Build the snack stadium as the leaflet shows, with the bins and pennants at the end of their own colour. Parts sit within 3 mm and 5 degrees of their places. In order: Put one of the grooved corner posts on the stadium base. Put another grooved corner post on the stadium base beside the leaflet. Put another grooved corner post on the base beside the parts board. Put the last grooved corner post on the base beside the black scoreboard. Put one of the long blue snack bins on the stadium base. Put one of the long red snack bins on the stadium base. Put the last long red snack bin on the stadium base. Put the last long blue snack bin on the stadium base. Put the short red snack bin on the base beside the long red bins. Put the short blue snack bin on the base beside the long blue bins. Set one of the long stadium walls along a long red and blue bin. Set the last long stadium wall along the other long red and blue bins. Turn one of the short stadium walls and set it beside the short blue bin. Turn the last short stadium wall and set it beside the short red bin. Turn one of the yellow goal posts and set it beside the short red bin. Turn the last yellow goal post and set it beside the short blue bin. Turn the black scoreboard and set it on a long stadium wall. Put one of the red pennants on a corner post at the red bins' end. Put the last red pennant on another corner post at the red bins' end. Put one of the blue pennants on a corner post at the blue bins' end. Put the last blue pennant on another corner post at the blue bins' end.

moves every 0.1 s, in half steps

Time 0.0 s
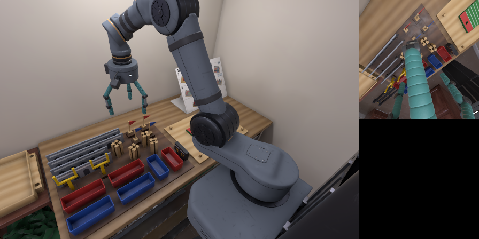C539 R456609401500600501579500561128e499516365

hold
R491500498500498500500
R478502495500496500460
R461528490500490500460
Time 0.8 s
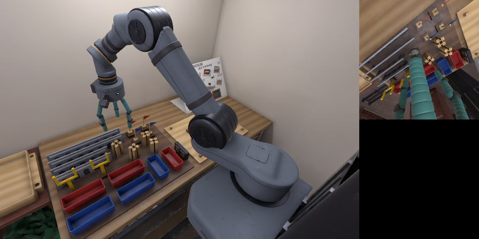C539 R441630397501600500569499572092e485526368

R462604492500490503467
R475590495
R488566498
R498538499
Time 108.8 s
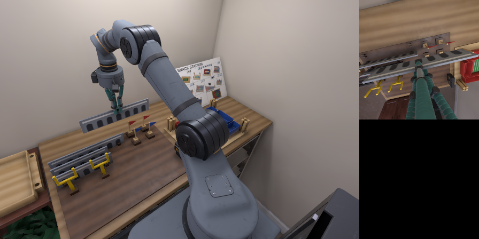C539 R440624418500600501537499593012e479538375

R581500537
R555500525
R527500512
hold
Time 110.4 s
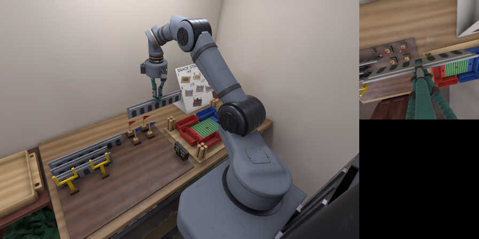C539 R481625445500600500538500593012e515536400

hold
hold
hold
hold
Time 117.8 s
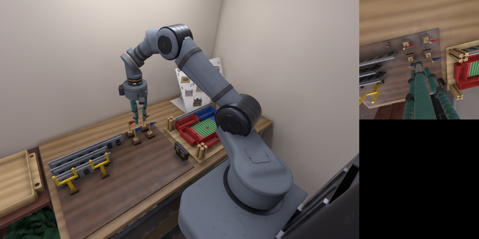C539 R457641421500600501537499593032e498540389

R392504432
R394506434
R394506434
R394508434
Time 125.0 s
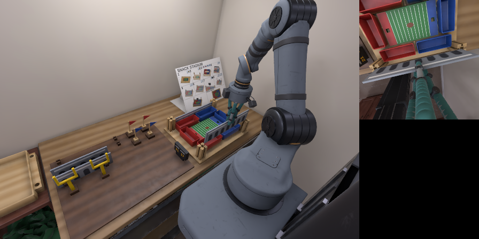C539 R573637421500600500537500593012e577518385

R501508496502500501500
R500510497
R500510500
R500510500
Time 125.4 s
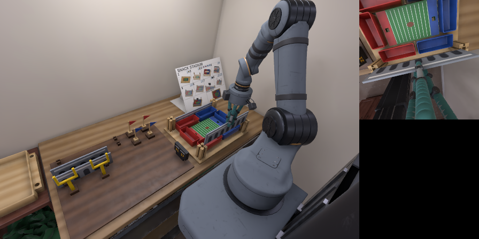C539 R573640421499600501537500593012e577519386

R500510500
R500510500
R500510500
R500510500
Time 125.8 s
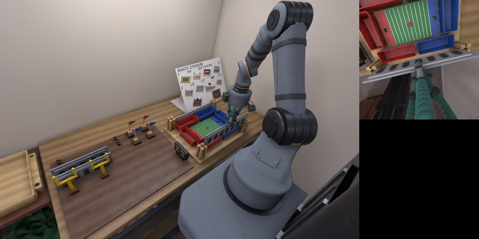C539 R573642421499600501537500593012e577520387

R500508500
hold
R500500500501500498500
hold
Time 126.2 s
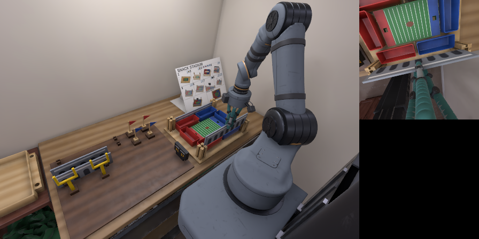C539 R573643421500600501537499593012e577521388

hold
hold
R500518500
R500538500
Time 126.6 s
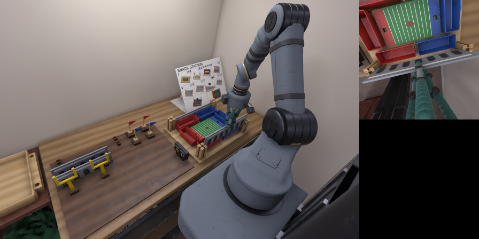C539 R573646421500600501537499593012e576521389

R500546500
R500546500
R501544498
R501542498e502532520
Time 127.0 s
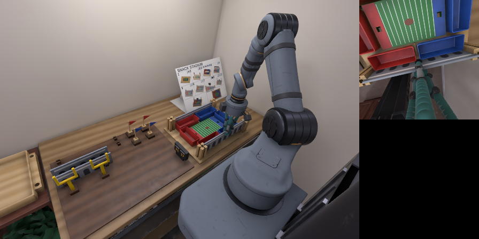C539 R573656421500600501537499593012e576528396

R500532500
R500520500
R500508500
hold
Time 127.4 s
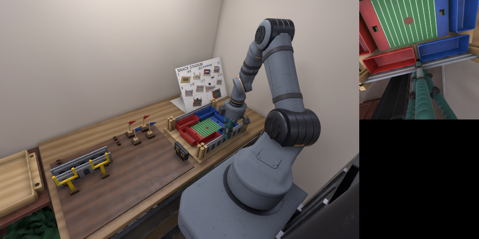C539 R573660421500600501537499593012e576532398

hold
R500502500500500500515
hold
hold
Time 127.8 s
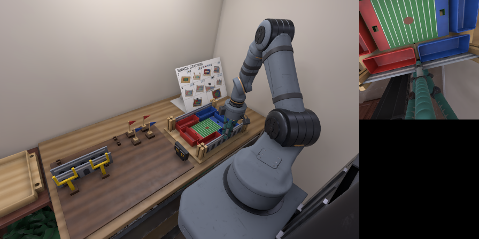C539 R573660421500600501537499593016e576532398

hold
hold
hold
hold
hold
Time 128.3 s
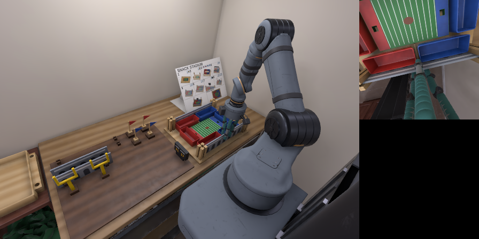C539 R573660421500600501537499593027e576532398

R498474499
R491446498
R458436485
R420440471
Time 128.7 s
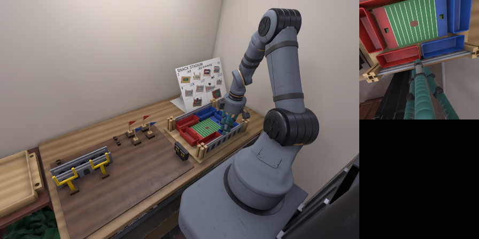C539 R567649419499600502537499593027e574525392

R393456465
R385470460
R382480457
R380482456497500500505
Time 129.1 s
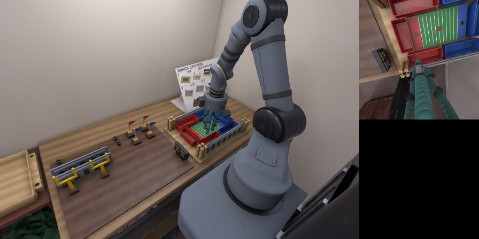C539 R542642410500600502537499593027e558518385

R379484458
R379486458e427498475
R379488458e431500473
R382488457
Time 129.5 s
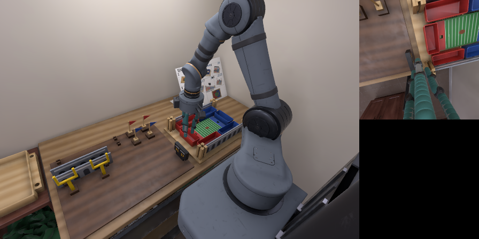C539 R516639401500600501537499593032e541517379

R382490457
R380490459
R377490459
R380492459500500500500
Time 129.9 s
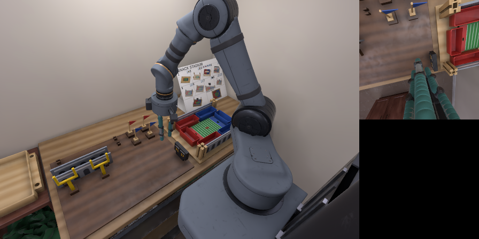C539 R489637392500600501537499593032e524518374

R382492457
R382492457
R380492459
R380494459
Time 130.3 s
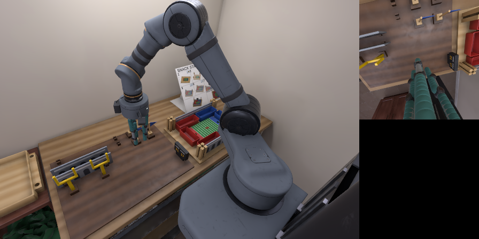C539 R463635383501600501537499593032e506522369

R380494459
R380496459
R380498459
R382500457
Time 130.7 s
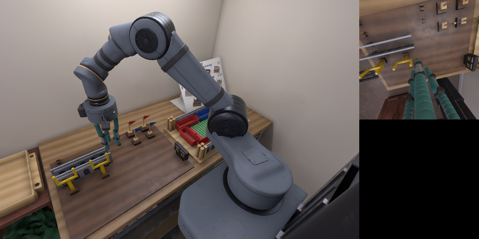C539 R437634374501600500537499593032e487529363

R380506459500500503500
R383516459
R402544467
R427568475
